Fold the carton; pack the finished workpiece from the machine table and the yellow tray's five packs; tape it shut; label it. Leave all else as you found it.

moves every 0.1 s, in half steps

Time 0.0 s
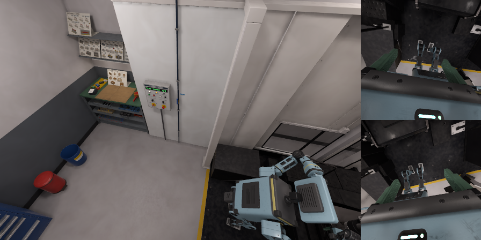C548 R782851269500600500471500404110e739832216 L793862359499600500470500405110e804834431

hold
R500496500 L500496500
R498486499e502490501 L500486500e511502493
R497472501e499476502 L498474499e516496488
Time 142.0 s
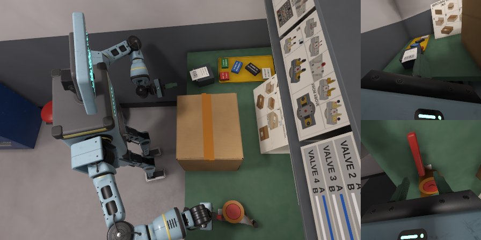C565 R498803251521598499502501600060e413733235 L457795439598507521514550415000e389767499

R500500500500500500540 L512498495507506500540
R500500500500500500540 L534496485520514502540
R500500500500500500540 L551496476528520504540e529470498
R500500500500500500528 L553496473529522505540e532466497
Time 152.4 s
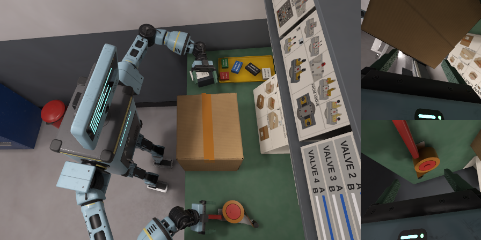C565 R502797251569573502507490599110e404735208 L502767419514511402590539517110e422738488

R499484506503494463500 L492492486497504494500
R497482510502492464500 L492494486497504494500
R495482513502488464500 L492496486495504493500
R494482515503484467500 L495498488495504493500
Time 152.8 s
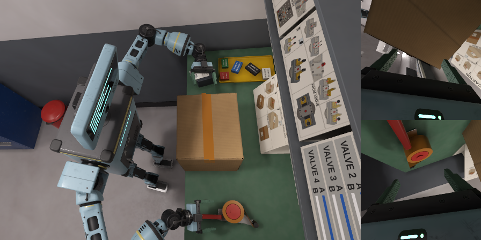C565 R501793253584554508498488599110e395741205 L500766416512508401593535514110e422738488

R492482518503482467500 L495500488497506494500
R492482521502480469500 L498500487497506494500
R492484526501478470500 L499502490498504492500
R493484528501476470500 L499502490498504492500
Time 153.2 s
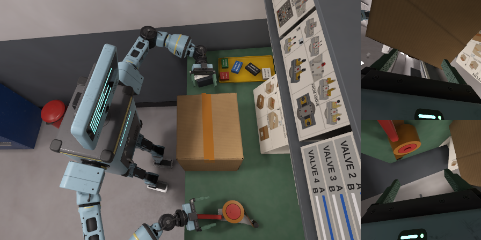C565 R499789258592531524478489597110e389747204 L500766413508505400595529509110e423741487

R493486533502474473500 L499504490497504494500
R493488535501472478500 L501504491497504494500
R495488536500472479500 L501506491497502494500
R496490535500474484500 L502506492497502494500
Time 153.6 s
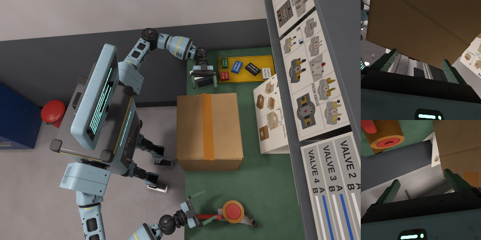C565 R498786266589516543457493590110e384756206 L500767411506502400597525507110e424744487

R496494530500476488500 L501506494499502495500
R498494527502478489500e482588536 L500506496499502495500
R499494530502476489500e487600550 L501508494499504495500
R499494534503470488500e500592556 L502510492497504494500
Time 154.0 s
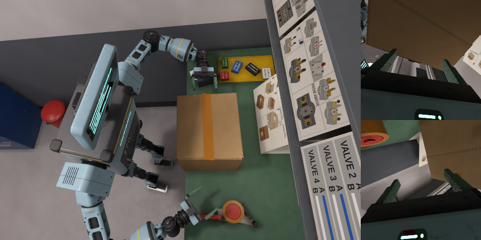C565 R497785273580509559441496581110e381774213 L500769410504501400598521504110e426748486

R500490539503466488500e518570549 L504510493498502492500
R500490544503466488500 L504514493498502492500
R502490545503464490500 L506514494498504492500
R503490543502464492500 L506512494498504492500
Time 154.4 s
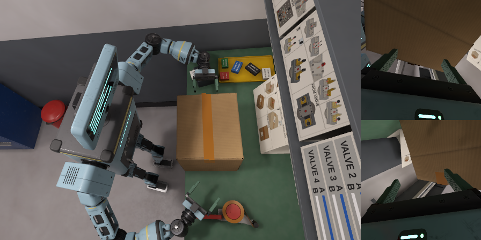C565 R498783282562502578422500562110e387786223 L501772409502499400599514501110e428752484

R504492541501464494500 L504514493500504493500
R504492541503462495500 L504516493500502493500
R505492540504462498500 L506516494498502492500
R505494540503464499500 L506516494498502492500
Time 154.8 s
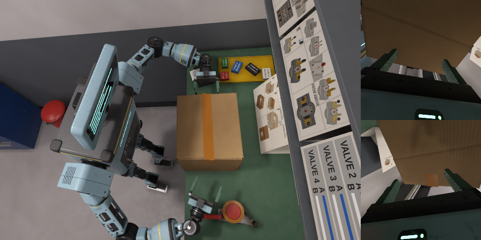C565 R498782290541499591409501541110e400788229 L502774407500498400600509500110e430756482

R506494538503464499500 L506514494498502492500
R505494535502462501500 L506514494499502490500
R506494534502462501500 L505516496501504491500
R507494532502464501500 L505516496500504493500
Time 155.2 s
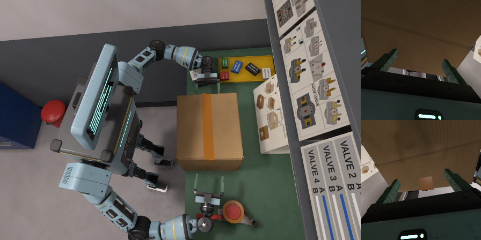C565 R500781297514497599401501514110e415785237 L503778406497497400600502497110e432760479

R503496523502474501500 L505512496499502495500
hold
hold
hold
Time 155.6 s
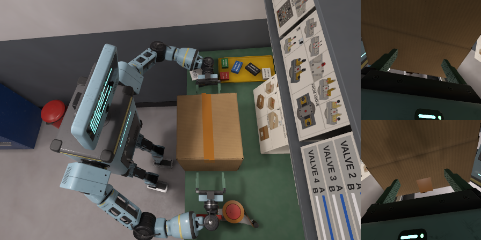C565 R500780300503496600400500503110e422783241 L504779406496496400600500496110e433762478

R502500501
R501500494496504502460
R494500471490512513460
R489502447486520520460
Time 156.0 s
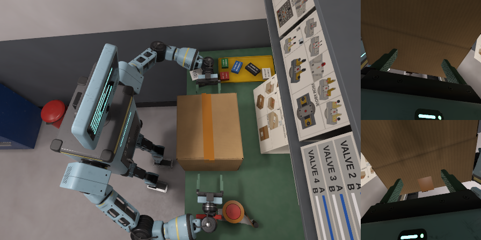C565 R499780296509501600401494509088e419782237 L504779406497496400600500497110e432762478

R487502439484524523465 L498500499
R488502440483526525500
R489502443484526523500
R490504446486526524500
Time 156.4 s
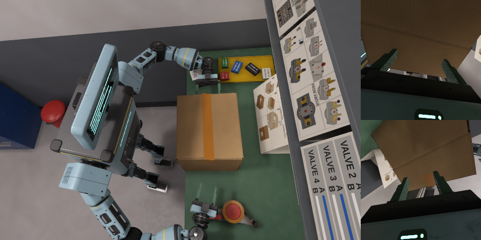C565 R497781283526516595407479530060e407778225 L504779406497496400600500497110e432762478

R492506447486524524500
R492508447486526524500
R495510449486526524500
R497512452486524524500
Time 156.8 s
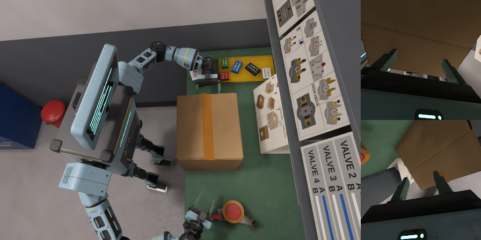C565 R495782273538530587418468547060e398771216 L504779406497496400600500497110e432762478

R500514456486524524500
R501516459483524525500
R501518462482522524500
R503520467481520526500
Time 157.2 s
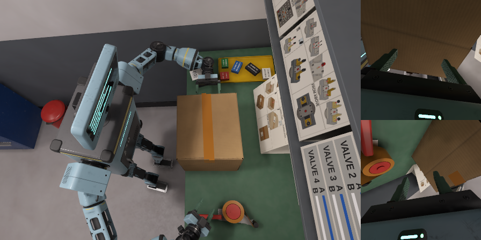C565 R495786263546550574436461566060e395763211 L504779406497496400600500497110e432762478

R504522472479520525500
R507522476477518524500
R506522478474518524500
R507520481474518524500
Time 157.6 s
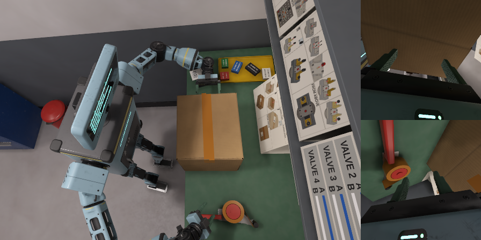C565 R497791258544570557453464581060e397758210 L504779406497496400600500497110e432762478

R506520485475518523500
R506520485475518523500
R506520485475518523500
R505518487474520522500
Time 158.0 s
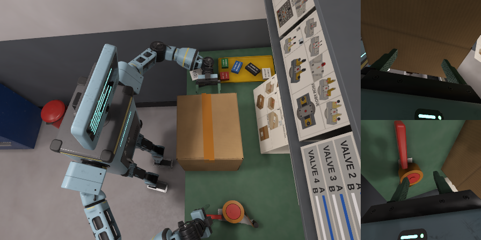C565 R498795255537585537470473592060e404755211 L504779406497496400600500497110e432762478

R506518490475520520500
R506516490475522520500
R506516490475522520500
R506514490476522518500
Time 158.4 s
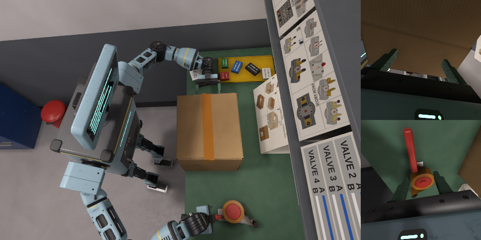C565 R499799253528595514489488599060e412753215 L504779406497496400600500497110e432762478

R504514489476524518500
R503512490479522516500
R503506495488512509500
hold
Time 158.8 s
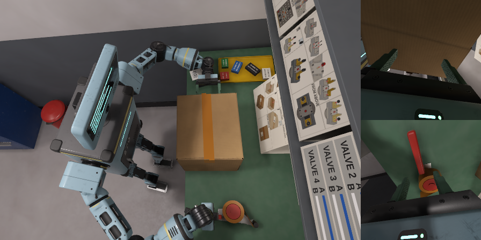C565 R500801251521598500502500600060e419752219 L504779406497496400600500497110e432762478

hold
hold
hold
R502520501
R504540500
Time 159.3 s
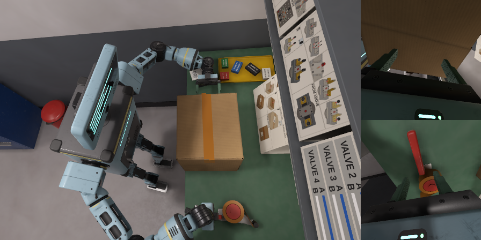C565 R500802251521598500502500600060e419753219 L504779406497496400600500497110e432762478

R505550499
R506546497
R507546500
R506544501
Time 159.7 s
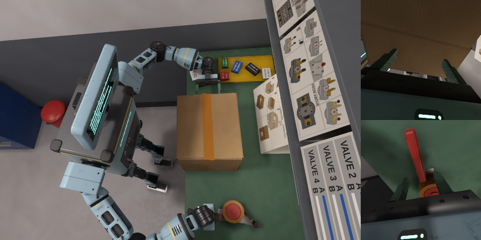C565 R502814251520598500501500600060e420757221 L504779406497496400600500497110e432762478

R507542500
R505540499
R505538499
R504534500
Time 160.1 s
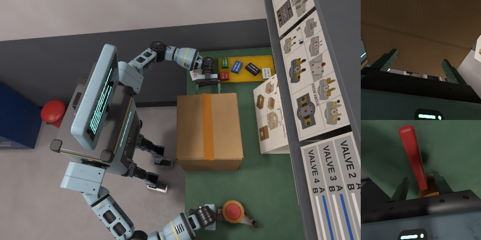C565 R503822251520598500501500600060e421761223 L504779406497496400600500497110e432762478

R503532499
R503528499
R503518499
hold
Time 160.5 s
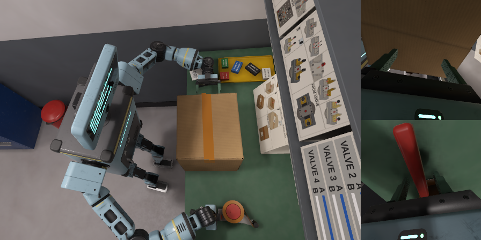C565 R504827251520598500502500600060e421763225 L504779406497496400600500497110e432762478

hold
R500500500500500500460
R500500500500500500460
R500500500500500500460
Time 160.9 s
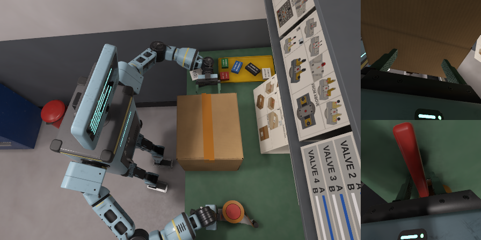C565 R504827251520598500501500600036e421763225 L504779406497496400600500497110e432762478

R500500500500500500460
R500500500500500500471
hold
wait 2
R500468500
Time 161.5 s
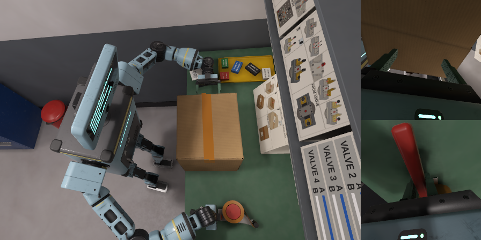C565 R504827251520598500501500600022e421763225 L504779406497496400600500497110e432762478

R500434500
R503414502
R499414502
R500418500
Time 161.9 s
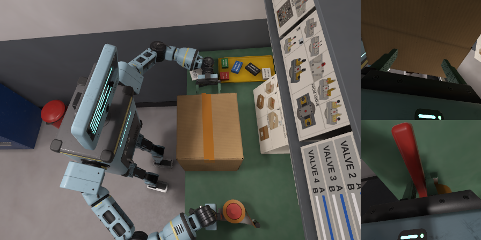C565 R503815251519598499501500600022e421757222 L504779406497496400600500497110e432762478

R502424501e500464488
R502454501
R500482500
hold
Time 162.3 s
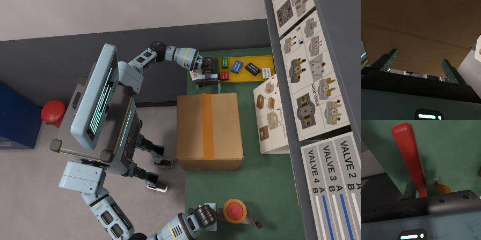C565 R504802251519598499502500600022e422752221 L504779406497496400600500497110e432762478

R500498500500500496500
hold
hold
R502476492493486496500 L498462503496496502460
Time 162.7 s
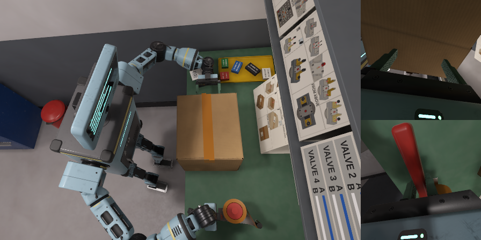C565 R503802251520598499502500600022e422752221 L504779406497496400600500497110e432762478

R502456485485472494500 L498424508493494505460
R503444483483468493500 L495410509492494507460
R500450484482468494500 L495414509491494508460
R503448483482468494500 L499412506491494508460
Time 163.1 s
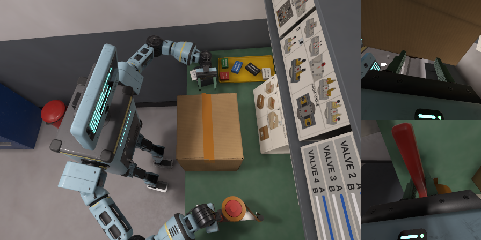C565 R504792247524597492479513597022e421747219 L503762407501491400600505501063e429753483

R503446483482468494500 L501412505491492508460
R505442484482468494500 L504412500488492509460
R502442485482468494500 L507414495488494509465
R502442485482468494500 L512414491487494511500e500474504
